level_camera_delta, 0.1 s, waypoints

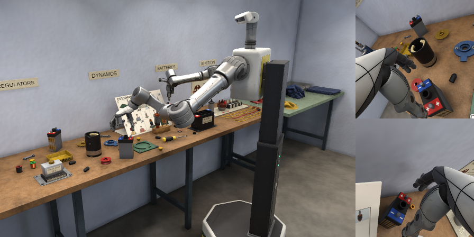R -71 548 2307, -4 100 2, 2 -2 100, 94, tips 10 -4 134, 26 106 135, 6 106 135, -11 44 71. L -310 556 1552, 0 100 0, 100 0 2, 94, tips 10 4 134, 26 -106 135, 6 -106 135, -11 -44 71. Base. Camera 1538, 0 30 95, 100 -1 0

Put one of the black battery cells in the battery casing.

R496508507498504496499t500500499i500499500m500499500r500500500 L501499500499500501501t500500500i500500500m500500500r500500500 B500500500
